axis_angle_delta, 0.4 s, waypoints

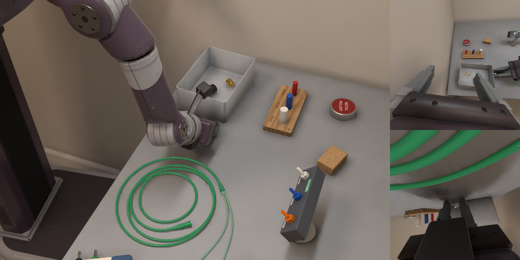R 497 -60 18, 18 74 -64, -97 23 0, 26. L 418 178 275, 78 -2 -63, -21 -95 -22, 94. Camera 693 -868 843, -19 68 -71, 97 23 -4

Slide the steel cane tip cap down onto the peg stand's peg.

right position: 0.0 0.0 0.0; rotation: -0.98 0.03 -0.19 0.1; gripper: 0.0
left position: 0.0 0.0 0.0
